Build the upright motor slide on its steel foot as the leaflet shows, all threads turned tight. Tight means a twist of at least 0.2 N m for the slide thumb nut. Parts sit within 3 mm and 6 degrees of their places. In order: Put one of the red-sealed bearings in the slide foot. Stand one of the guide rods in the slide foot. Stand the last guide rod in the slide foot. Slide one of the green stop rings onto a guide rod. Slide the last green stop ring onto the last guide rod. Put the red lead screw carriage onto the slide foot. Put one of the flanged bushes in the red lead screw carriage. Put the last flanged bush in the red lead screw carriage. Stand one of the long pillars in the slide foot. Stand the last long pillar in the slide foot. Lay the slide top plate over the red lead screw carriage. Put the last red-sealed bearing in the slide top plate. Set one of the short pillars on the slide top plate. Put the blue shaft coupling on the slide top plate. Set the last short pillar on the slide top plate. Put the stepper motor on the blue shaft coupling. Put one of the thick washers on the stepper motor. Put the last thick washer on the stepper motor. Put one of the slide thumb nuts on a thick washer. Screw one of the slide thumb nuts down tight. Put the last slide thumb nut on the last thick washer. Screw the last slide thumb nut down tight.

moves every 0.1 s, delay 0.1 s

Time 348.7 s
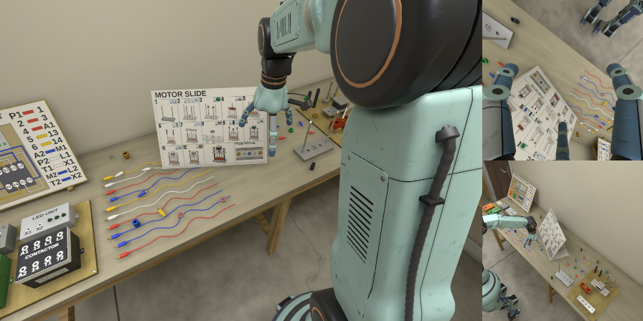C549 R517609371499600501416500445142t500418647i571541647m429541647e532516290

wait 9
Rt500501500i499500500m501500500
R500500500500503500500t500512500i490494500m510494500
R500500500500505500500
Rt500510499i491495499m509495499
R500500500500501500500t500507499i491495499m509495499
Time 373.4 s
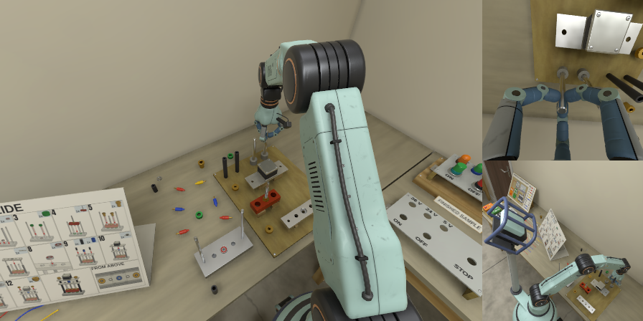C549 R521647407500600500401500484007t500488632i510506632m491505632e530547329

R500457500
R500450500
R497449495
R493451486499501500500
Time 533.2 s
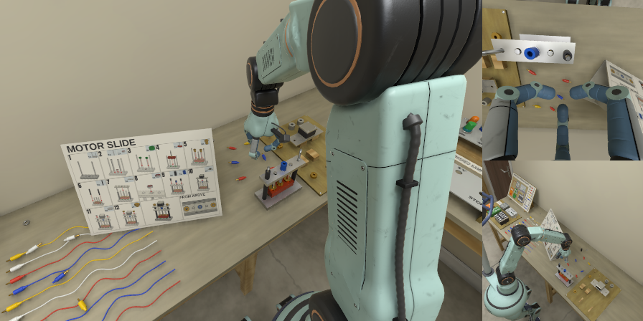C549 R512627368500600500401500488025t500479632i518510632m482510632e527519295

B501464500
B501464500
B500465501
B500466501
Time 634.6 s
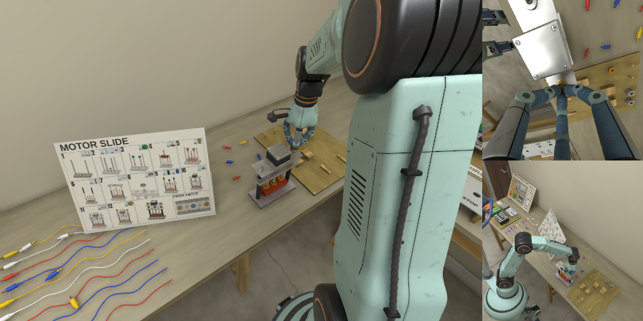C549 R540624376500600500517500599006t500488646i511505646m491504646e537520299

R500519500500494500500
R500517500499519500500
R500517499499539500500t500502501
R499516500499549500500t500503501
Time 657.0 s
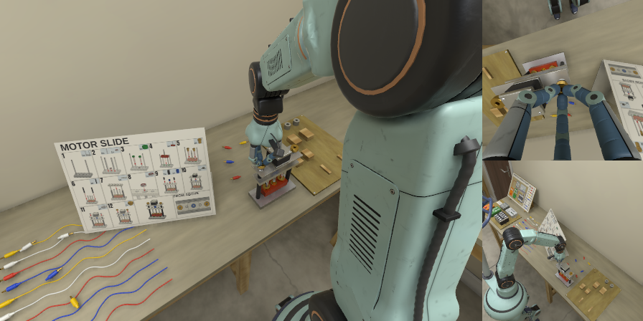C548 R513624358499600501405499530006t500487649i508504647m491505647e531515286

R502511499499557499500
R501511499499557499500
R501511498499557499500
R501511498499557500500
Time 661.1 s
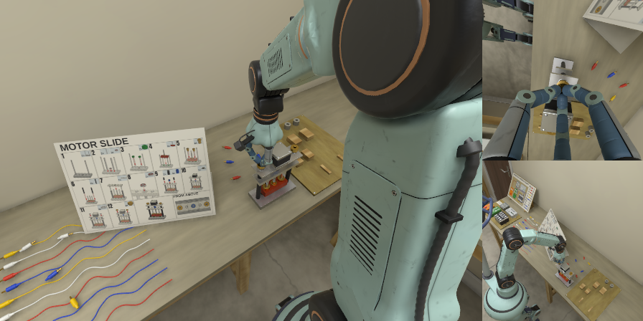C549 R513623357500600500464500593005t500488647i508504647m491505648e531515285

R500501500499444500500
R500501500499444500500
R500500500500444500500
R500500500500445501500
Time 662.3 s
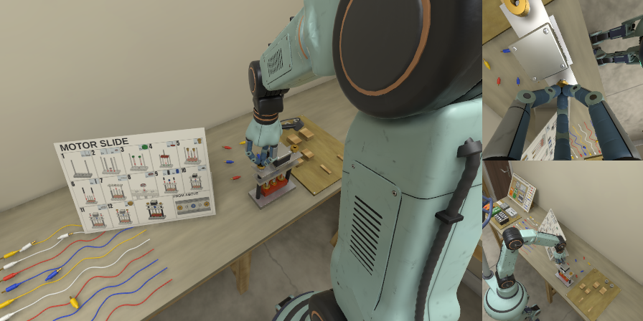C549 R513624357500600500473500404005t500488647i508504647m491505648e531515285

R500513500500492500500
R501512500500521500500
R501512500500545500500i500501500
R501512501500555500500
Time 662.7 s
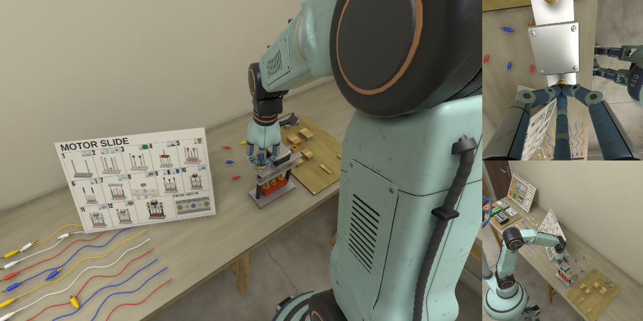C548 R513625357500600500488500401004t500488647i508503647m491504647e530515287

R501512500500556499500
R501511500499557499500
R501511500499557499500
R501511500499557499500
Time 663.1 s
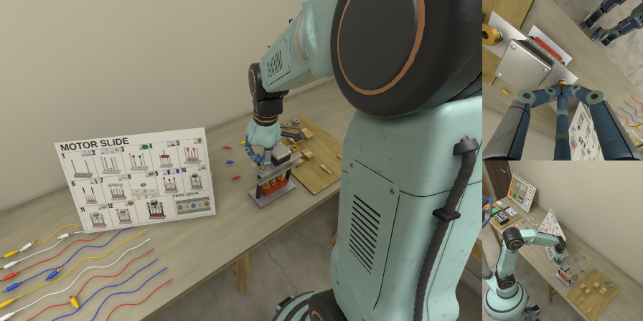C548 R513625357500600501420500440004t500488646i509503646m492504646e531515287

R501511499500556499500
R501511499500556500500
R501511499499557500500
R501511499499557500500
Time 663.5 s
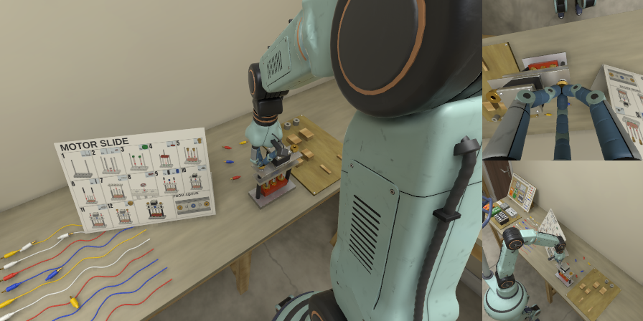C548 R513625358500600501402499520004t500488646i509503646m492504646e531515286

R501511499499556499500
R500511499499557499500
R500511499499557500500
R500511499499556500500
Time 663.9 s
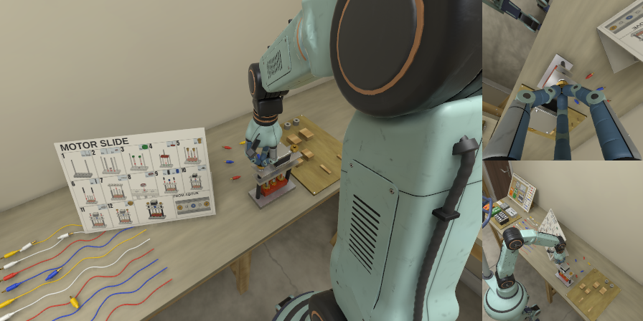C548 R513625358500600501449499586004t500488646i509503646m492504646e530515287

R500511499499556500500
R500511499500556500500
R500511499500557500500
R499511499499557500500
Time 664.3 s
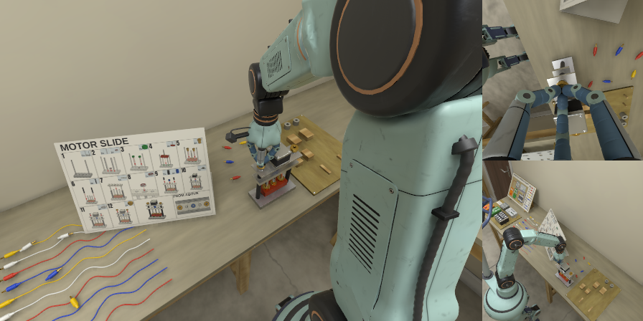C548 R513625357500600501529499596004t500488646i509503646m492505646e530515287

R499511500499557500500
R499511500500556500500
R499511500500557500500
R500511500500557500500
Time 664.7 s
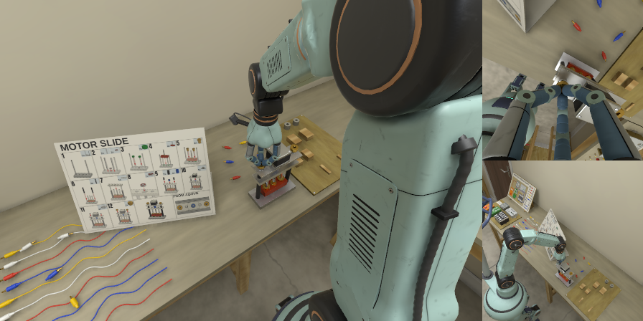C548 R513625357500600500590500543004t500488646i509503646m492505646e530515287

R500511500500557500500
R500510500500557500500
R500510500499556500500
R500510501499557499500
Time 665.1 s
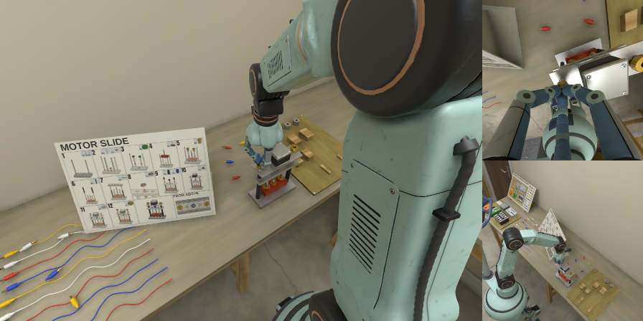C548 R513625357500600501592501461004t500488646i509503646m492504646e531515286

R500510501500553499500
R500510500500533499500
R501510500500513500500
hold
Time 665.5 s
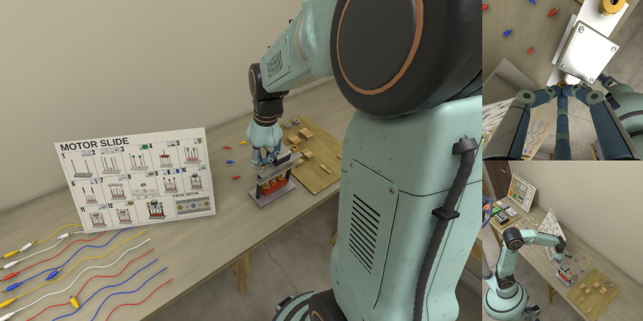C548 R513625357500600500547500412004t500488646i509503646m492504646e530515287

hold
R501503501
R500498501499497499500
R500497501500478500500
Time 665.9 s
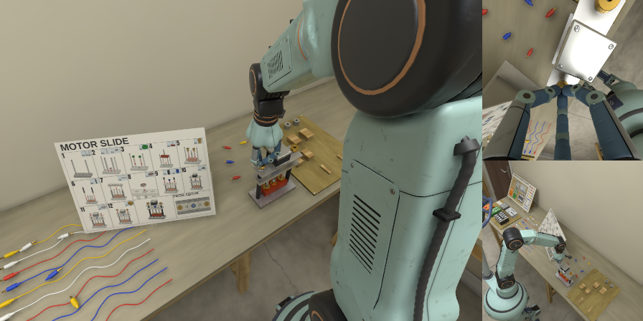C549 R513625357499600500545500411004t500488647i509503647m492504647e531515286

R500498500500457500500
R501499499500447500500
R500500500500445500500
R500500500499445500500
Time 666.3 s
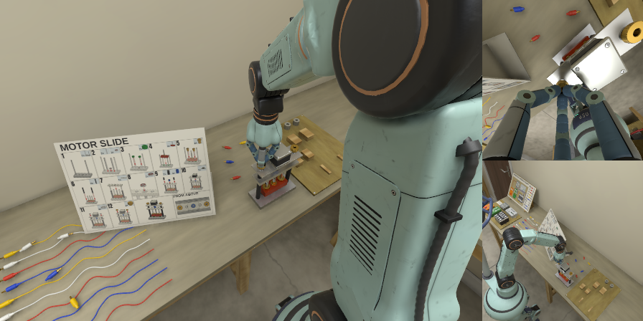C549 R513624357500600500585500447005t500488647i508504647m491505648e531515286

R500500500499445500500
R500500500500445501500
R500500500500445501500
R500500500499445500500
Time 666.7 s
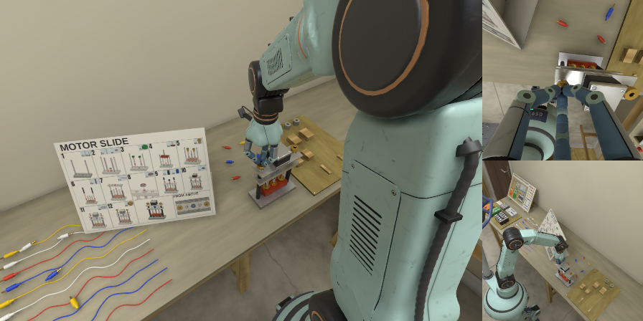C549 R513624357500600500596500527005t500488647i508504647m491505648e531515285

R500501500499444500500
R500501500500444500500
R500500500500446501500
R500500500499445501500
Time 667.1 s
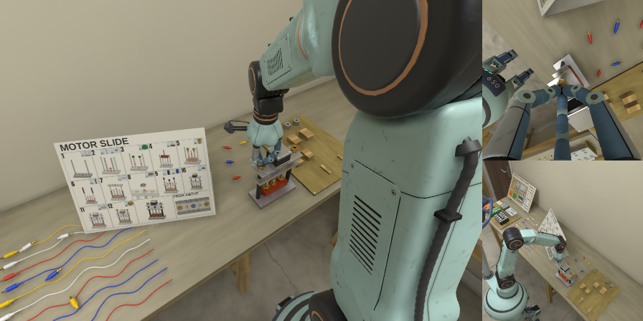C549 R513624357500600500545500589005t500488647i508504647m491505648e531515285

R500500500499444500500
R500501500500444500500
R500500500500446500500
R500500500500445500500
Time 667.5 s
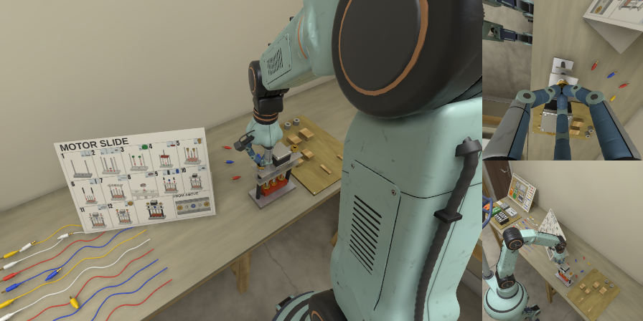C549 R513624357500600500464500593005t500488647i508504647m491505648e531515286

R500500500500445500500
R500500500499445500500
R500500500499445500500
R500501500500445501500
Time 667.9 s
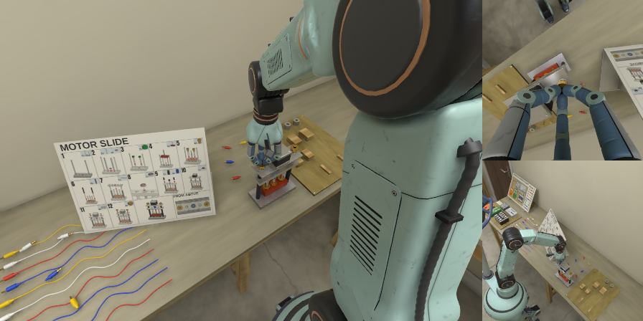C549 R513624357500600500407500536005t500488647i508504647m491505648e531515286

R500501500500444501500
R500500500500445500500
R500500500500445500500
R500500500500444500500
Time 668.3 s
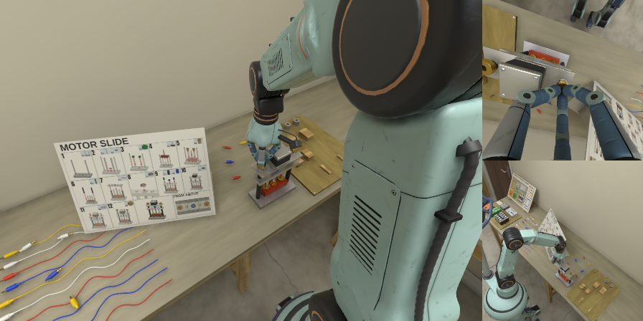C549 R513624357500600500410500456005t500488647i508504647m491505648e531515286

R500500500500445500500
R500500500499445500500
R500501500499448500500
R500507500500468500500
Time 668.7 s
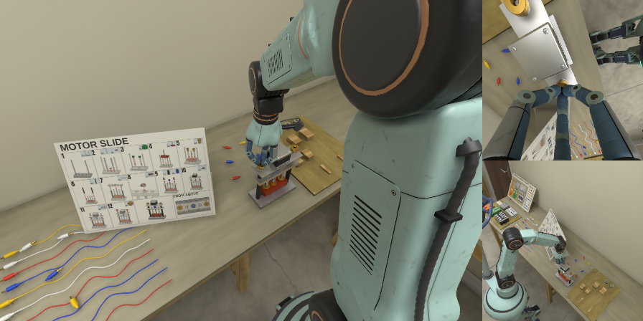C549 R513624357500600500474500404005t500488647i508504647m491505648e531515286

R500513499500492500500
R501512499500522500500
R502511500500545500500
R502511500500554499500t500501500
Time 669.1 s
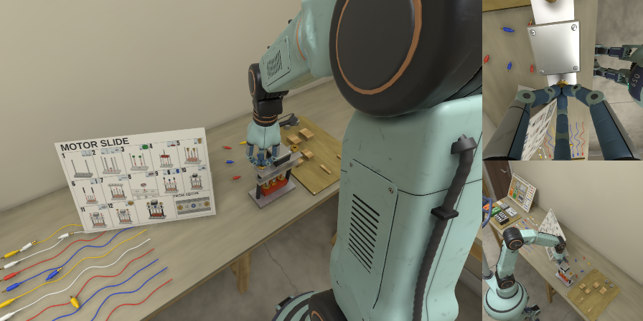C548 R513625357500600501487501401004t500488647i509503646m492504646e531515287

R501511500499556499500t500502500
R501511500499557499500
R502511500499557499500t500503499
R501511499499556499500
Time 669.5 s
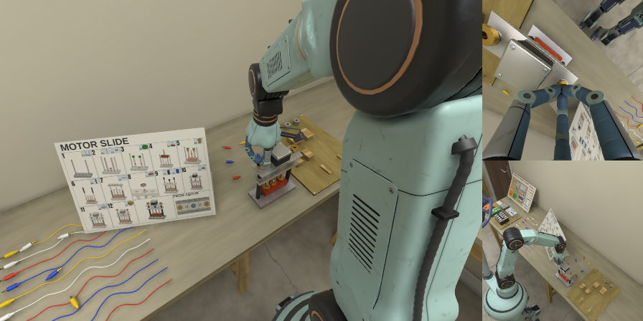C548 R513625358500600501419500441004t500488647i509503646m492505646e530515287

R501511499499556500500
R501511499499557500500
R501511498499557499500
R500511498499557499500
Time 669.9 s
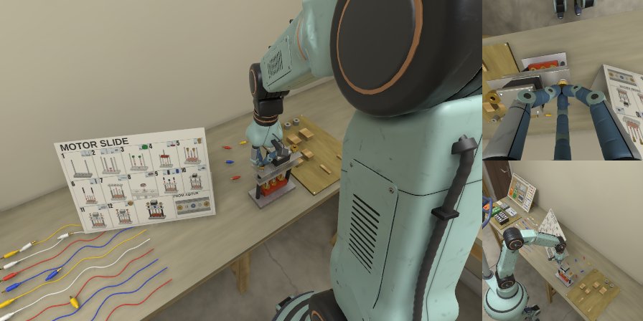C548 R513625358499600501402499520004t500488647i509504646m492505646e530515287

R500510499499557499500
R500510499499556500500
R500510499499557500500
R500510499499557500500
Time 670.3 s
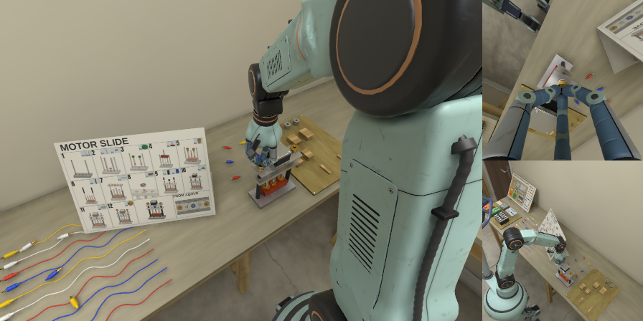C548 R513625358500600501449499586004t500488647i509503646m492505646e530515287

R499510499499557500500
R499510499500557500500
R499510499500557500500
R499510499499557500500
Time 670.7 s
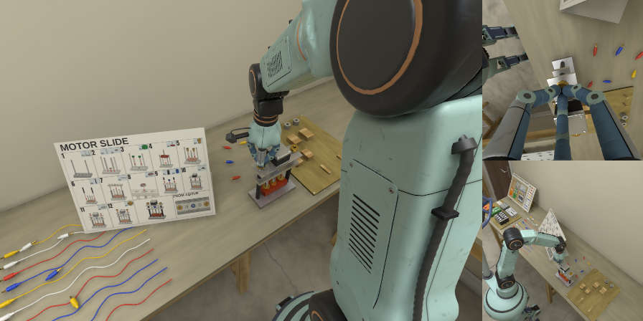C548 R513625357500600501529499596004t500488647i509504646m492505646e530515287

R499510500499557500500
R499510500500557500500
R499510500500557500500
R500510500500556500500
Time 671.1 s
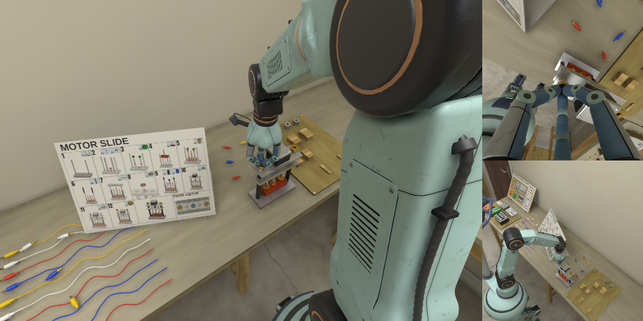C548 R513625357500600501591500542004t500488647i509504646m492505646e530515287

R500510501500557500500
R500510501500556500500
R500510501500557500500
R500510501500557500500
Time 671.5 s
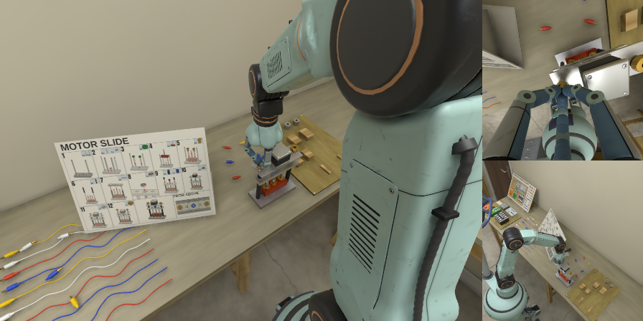C548 R513625357500600501592500462004t500488647i509503646m492505646e530515287

R500510501500552500500
R501510501499534499500
R501510500499513499500
hold
